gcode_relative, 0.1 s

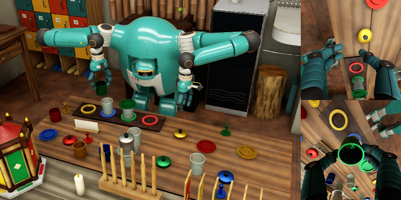R 364 -146 938, 0 -1 -100, -83 56 -1, 48, tips 0 -34 145, 12 32 146, -12 31 146. L 362 276 892, 0 -1 -100, 98 -19 1, 36, tips 0 27 145, 12 -26 146, -12 -26 146. Base. Camera 1580 525 1723, -80 -27 -54, -31 95 -2

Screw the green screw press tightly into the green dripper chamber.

T1 G91 G1 X-0.1 Y16.1 Z-0.5 A0.4 B-0.3 C1.5 S33.2
T2 G91 G1 X-2.1 Y24.5 Z-3.5 A0.2 B-0.2 C1.4 S36.2
